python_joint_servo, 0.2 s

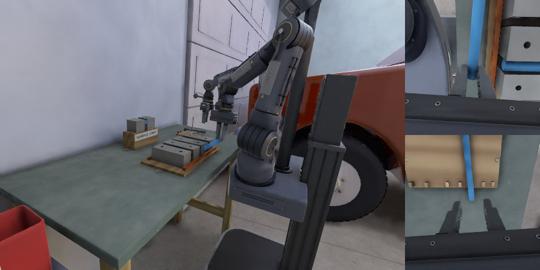R joints 2 22 3 97 -25 60 8, 477 -250 909, 7 0 -100, 9 -100 0, 34. L joints 69 -26 105 128 4 59 117, 242 77 916, 1 11 -99, 100 -7 0, 15. Torso joints 424. Base. Camera -53 894 1167, 41 -87 -27, -89 -44 7
right.servo_j([0.027, 0.385, 0.059, 1.685, -0.431, 1.050, 0.139])
right.gripper.move(0.034)
left.servo_j([1.205, -0.459, 1.824, 2.242, 0.066, 1.038, 2.047])
left.gripper.move(0.015)
torso.move(0.424)
base.move(0.000, 0.000, 0.000)

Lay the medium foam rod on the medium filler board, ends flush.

right.servo_j([0.026, 0.384, 0.059, 1.685, -0.432, 1.050, 0.140])
left.servo_j([1.178, -0.374, 1.778, 2.234, -0.029, 1.067, 1.937])
left.gripper.move(0.013)
